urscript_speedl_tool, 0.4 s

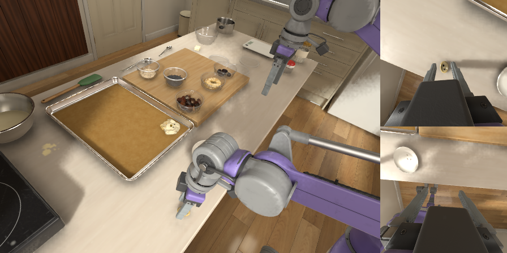R 306 361 589, 0 100 0, 60 0 80, 80. L 47 556 263, -18 98 2, 13 0 99, 37. Camera 588, 9 70 71, 99 -12 0

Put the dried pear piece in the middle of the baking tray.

speedl(in_tool([0.000, 0.000, 0.000, 0.00, 0.00, 0.00]), a=5) # right
rq_move(0) # right
speedl(in_tool([-0.012, 0.002, -0.027, -0.01, 1.10, 0.01]), a=5) # left
rq_move(137) # left
